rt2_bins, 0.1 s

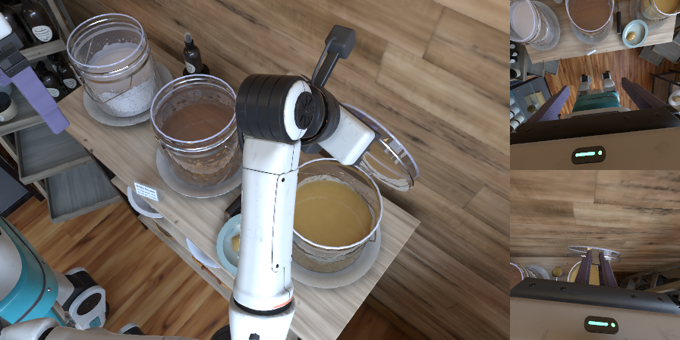R 606 -402 392, 68 -10 -73, -14 -99 0, 16. L 304 -24 449, 0 0 -100, 0 -100 0, 128. Camera 241 -536 886, 36 36 -86, 66 -75 -4

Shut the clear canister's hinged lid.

0 115 130 121 128 125 128 227 128 128 128 128 128 128 0
